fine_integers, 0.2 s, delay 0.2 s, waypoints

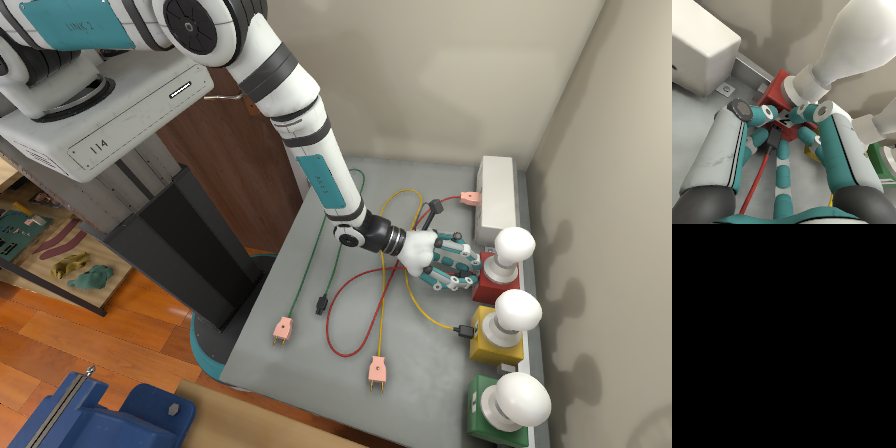R 757 167 59, 91 20 -37, 9 -95 -28, 39, tips 0 -26 147, 22 -7 145, 15 21 147, -19 24 148, -29 -8 148. Camera 743 -192 633, -40 48 -78, 86 48 -15
75704,16723,5929,-23784,1122,-15622,3881,0,-2589,14686,2216,-701,14509,1529,2096,14666,-1915,2358,14833,-2885,-808,14830

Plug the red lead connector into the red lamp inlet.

75521,16625,6129,-23802,1121,-15603,4407,0,-2929,14690,3040,-1032,14719,1759,2457,14666,-2160,2311,14632,-3210,-672,14610
